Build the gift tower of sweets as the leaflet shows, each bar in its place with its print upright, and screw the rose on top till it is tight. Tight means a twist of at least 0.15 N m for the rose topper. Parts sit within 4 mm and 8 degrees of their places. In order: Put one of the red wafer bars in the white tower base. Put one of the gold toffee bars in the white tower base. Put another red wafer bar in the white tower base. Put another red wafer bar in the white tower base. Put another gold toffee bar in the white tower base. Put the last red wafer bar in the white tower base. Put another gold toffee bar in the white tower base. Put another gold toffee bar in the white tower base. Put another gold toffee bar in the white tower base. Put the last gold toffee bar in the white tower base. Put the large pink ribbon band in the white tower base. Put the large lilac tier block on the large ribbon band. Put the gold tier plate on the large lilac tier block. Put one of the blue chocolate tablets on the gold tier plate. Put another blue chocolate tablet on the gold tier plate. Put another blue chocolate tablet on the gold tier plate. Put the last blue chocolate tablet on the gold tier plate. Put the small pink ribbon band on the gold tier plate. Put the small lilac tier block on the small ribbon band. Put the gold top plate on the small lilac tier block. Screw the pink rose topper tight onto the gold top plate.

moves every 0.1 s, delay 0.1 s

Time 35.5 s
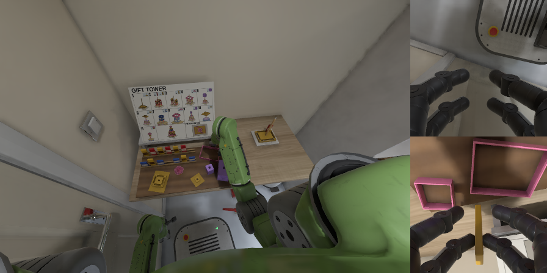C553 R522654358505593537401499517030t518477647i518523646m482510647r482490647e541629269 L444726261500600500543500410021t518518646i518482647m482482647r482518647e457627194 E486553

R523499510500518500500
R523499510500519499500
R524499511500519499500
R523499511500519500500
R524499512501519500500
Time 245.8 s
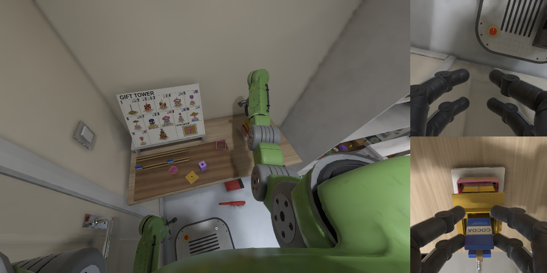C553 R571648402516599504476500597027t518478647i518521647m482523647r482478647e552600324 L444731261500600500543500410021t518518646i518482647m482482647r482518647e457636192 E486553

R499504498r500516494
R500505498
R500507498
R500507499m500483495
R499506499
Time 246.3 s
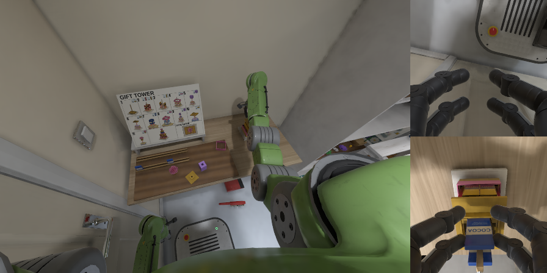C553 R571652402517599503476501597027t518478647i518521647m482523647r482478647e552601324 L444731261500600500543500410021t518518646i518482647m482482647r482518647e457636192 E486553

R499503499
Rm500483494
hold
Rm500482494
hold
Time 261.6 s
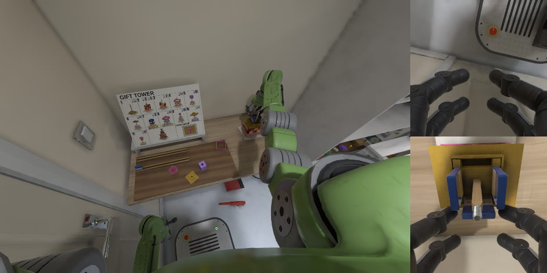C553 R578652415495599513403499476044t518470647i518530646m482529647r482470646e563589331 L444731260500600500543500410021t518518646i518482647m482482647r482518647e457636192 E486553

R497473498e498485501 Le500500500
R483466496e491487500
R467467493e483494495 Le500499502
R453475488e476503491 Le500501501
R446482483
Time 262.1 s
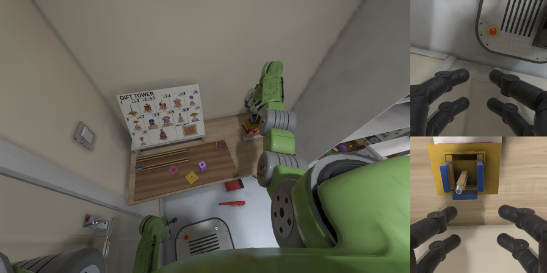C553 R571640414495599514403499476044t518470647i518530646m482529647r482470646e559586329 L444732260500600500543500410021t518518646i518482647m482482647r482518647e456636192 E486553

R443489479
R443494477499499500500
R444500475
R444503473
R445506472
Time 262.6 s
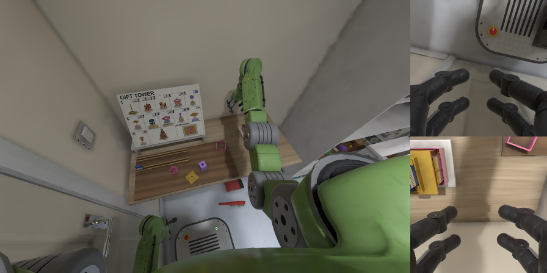C553 R539635402496599514403500475044t518470647i518530646m482529647r482470646e542595317 L444731261500600500543500410021t518518646i518482647m482482647r482518647e457636192 E486553

R446508471
R446509470
R447510470500500500500
R448511470
R448513470e481512481
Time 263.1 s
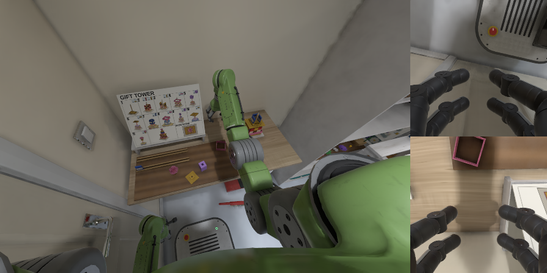C553 R511639386496599515403500475044t518470647i518530646m482529647r482470646e531603306 L444732261500600500543500410021t518518646i518482647m482482647r482518647e457636192 E486553

R449512470500500501500e482510481
R450512469e483510482
R450513468500500500500
R451512469501500500500
R451513469
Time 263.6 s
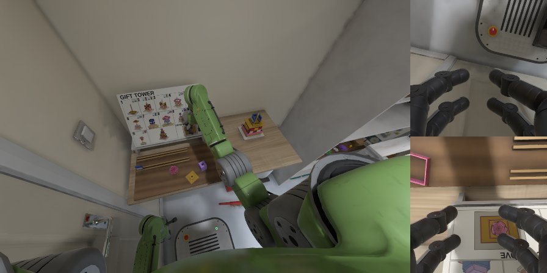C553 R483646370497599515403500475044t518470647i518530646m482529647r482470646e521609296 L444731261500600500543500410021t518518646i518482647m482482647r482518647e457636192 E486553

R450513469
R450512469500500501500
R451511469
R451511468
R450509469501500501500
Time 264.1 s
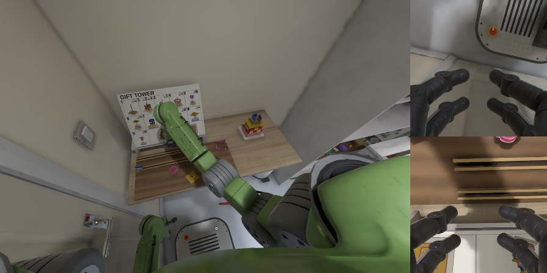C553 R456653354497599516403501476044t518470647i518530646m482529647r482470646e509612291 L444731261500600500543500410021t518518646i518482647m482482647r482518647e457636192 E486553

R450509469
R450508469
R450507470e470490493
R449506471e470485494
R450507472
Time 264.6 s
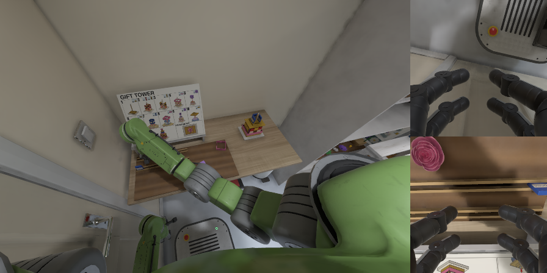C553 R428658337497599517403501476044t518470647i518530646m482529647r482470646e493608287 L444731261500600500543500410021t518518646i518482647m482482647r482518647e457636192 E486553

R453507474
R463509480
R475512487
R488514494
R497513498
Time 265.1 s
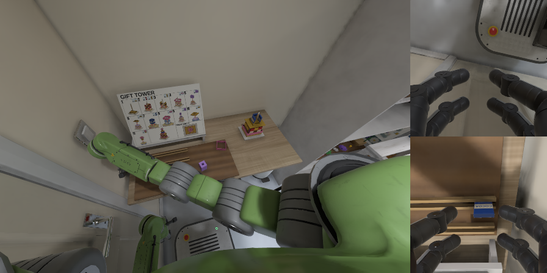C553 R408664326497599517403501476044t518470647i518530646m482529647r482470646e481601285 L445731261500600500543500410021t518518646i518482647m482482647r482518647e458636192 E486553

R502509500
hold
hold
R501499500
R501501500
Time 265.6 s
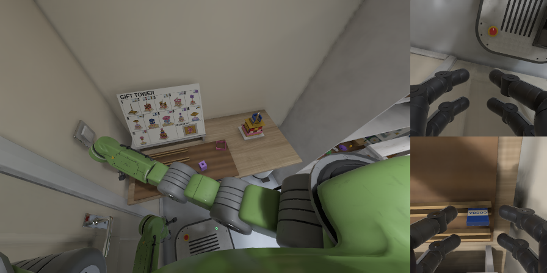C553 R407667326496598517403500476044t518470647i518530646m482529647r482470646e481602285 L444731261500600500543500410021t518518646i518482647m482482647r482518647e457636192 E486553

R501509500
R502518500
R502520500
R501518499
R501513499
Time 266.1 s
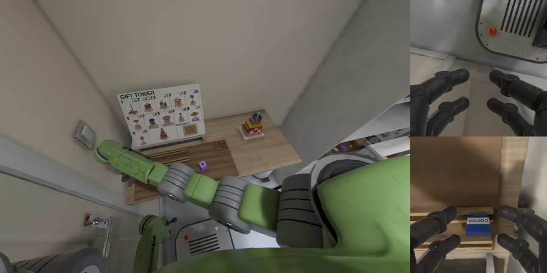C553 R408674327496599517403500476044t518470647i518530646m482529647r482470646e480603285 L445731261500600500543500410021t518518646i518482647m482482647r482518647e458636192 E486553

R501509499
R501505499
R501501499
hold
hold
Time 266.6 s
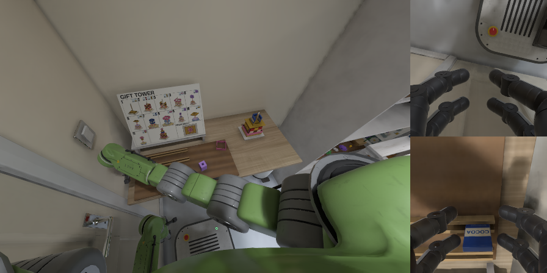C553 R408678326496598517403500476044t518470647i518530646m482529647r482470646e480603285 L445731261500600500543500410021t518518646i518482647m482482647r482518647e458636192 E486553

hold
hold
R503500500
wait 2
R502499499
hold
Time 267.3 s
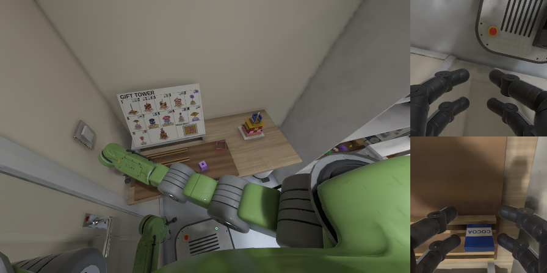C553 R408678327496598517403500476044t518470647i518530646m482529647r482470646e481604285 L445731261500600500543500410021t518518646i518482647m482482647r482518647e458636192 E486553

Rt500502499i500499500m500499500r500501500
Rt500506499i500496500m500495500r500505500
hold
Rt500504500i500496500m500495500r500505500
Rt500504500i500496500m500495500r500505500
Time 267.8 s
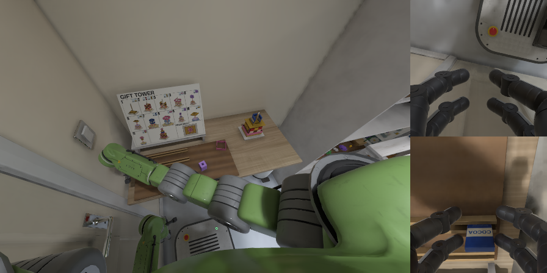C553 R408678327496598517403500476035t518475646i518526646m482525647r482475646e481604285 L445731261500600500543500410021t518518646i518482647m482482647r482518647e458636192 E486553

Ri500496500
Rt500501500i500498500m500497499
Rt500503499i500494498m500492497r500508498
Rt500507497i500488496m500486495r500514495
R501497500t500509497i500486495m500484494r500517494
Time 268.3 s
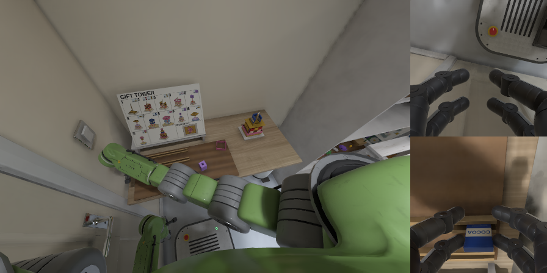C553 R408678327496598517403500476022t518480645i518519645m482522646r482477647e481604285 L445731261500600500543500410021t518518646i518482647m482482647r482518647e458636192 E486553

R501494500i500490497
R501489499t500494503i500509504m500500501r500501501
R502486499t500493503i500511505m500499501
R501481499
R501478499r500503500
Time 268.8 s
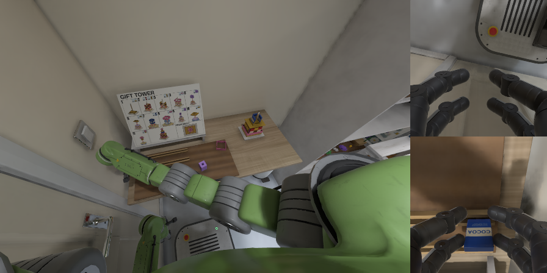C553 R408672327496598517403500476025t518479646i518520647m482524647r482476647e481604285 L445731261500600500543500410021t518518646i518482647m482482647r482518647e458636192 E486553

R501481499r500504499
R502489499m500496500
R501495500r500505499
R501497500m500495499r500505499
Rr500505498
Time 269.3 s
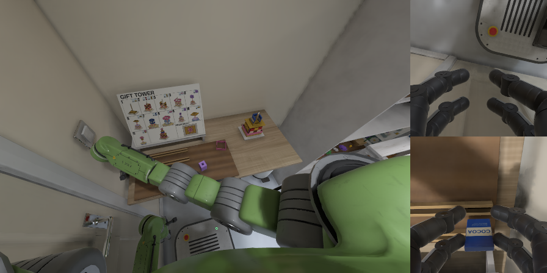C553 R408667327496598517403500476026t518479646i518521647m482524648r482477647e481603285 L445731261500600500543500410021t518518646i518482647m482482647r482518647e458636192 E486553

Rm500495498
Rm500495498r500505498
R511498503m500494498r500506498
R525496509m500494498
R538494514
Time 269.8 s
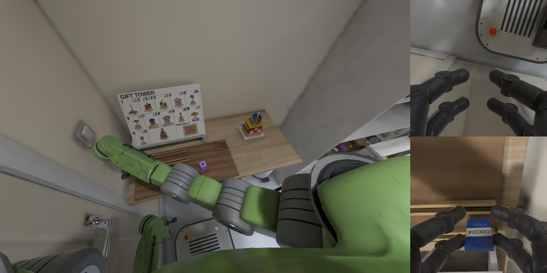C553 R413666329496598517403500476026t518479646i518521647m482523647r482477647e486606285 L445731261500600500543500410021t518518646i518482647m482482647r482518647e458636192 E486553

R547492518m500493498
R551492519r500507499
R552492519
R552492519m500492498e533508501 Le500499500
R552491519
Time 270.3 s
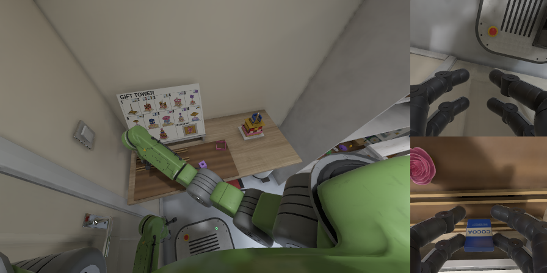C553 R438662339495598517403499476026t518479646i518521647m482523647r482477647e504616285 L444731261500600500543500410021t518518646i518482647m482482647r482518647e457636192 E486553

R553491519r500508498
R553492519
R553492519m500491497r500508497
R553491519500501499500
R552491519r500509497
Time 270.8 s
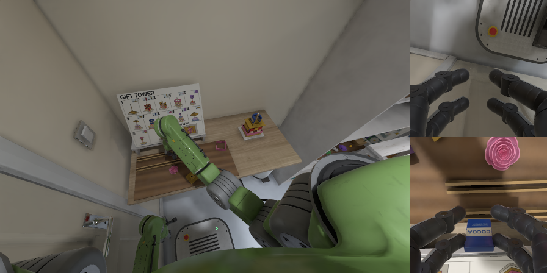C553 R466658349495598517403499476026t518479646i518521647m482523647r482477647e520619284 L444731261500600500543500410021t518518646i518482647m482482647r482518647e457636192 E486553

R552492519
R552492518m500491497
R553491518r500510497
R553491518
R553492518m500490497e517492502 Le500500501
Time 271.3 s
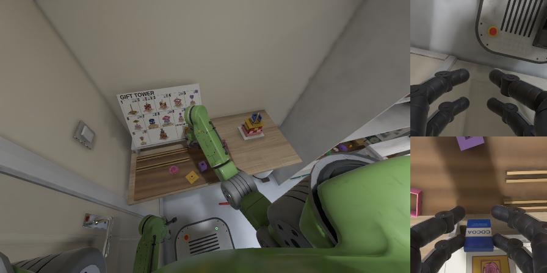C553 R494653359495598517403499476026t518479646i518521647m482523646r482477647e531618285 L444731261500600500543500410021t518518646i518482647m482482647r482518647e457636192 E486553

R553492518r500511497
R552492518m500490498
R551492518
R552491518
R552491518m500489497r500511497
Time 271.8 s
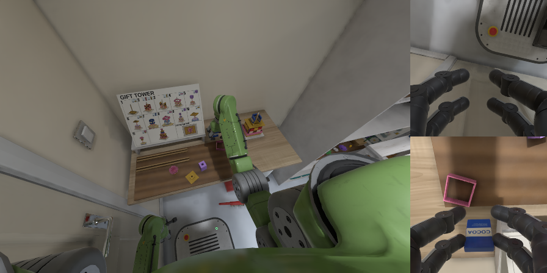C553 R522650370495598517403499476026t518479646i518521647m482523647r482477647e539615288 L444731261500600500543500410021t518518646i518482647m482482647r482518647e457636192 E486553

R552491518501501499500
R551492518r500512497
R551492518m500488497
R551492518
R551492518
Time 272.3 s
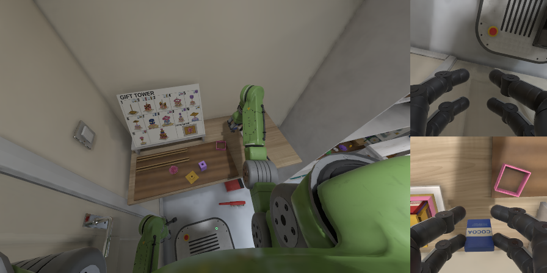C553 R547646379496598517403500477026t518479646i518521647m482523647r482478647e546611295 L444731261500600500543500410021t518518646i518482647m482482647r482518647e457636192 E486553

R551492518
R551493518m500487496
R550493518r500513496e522485521
R548494519e522483521
R538499516e518488516
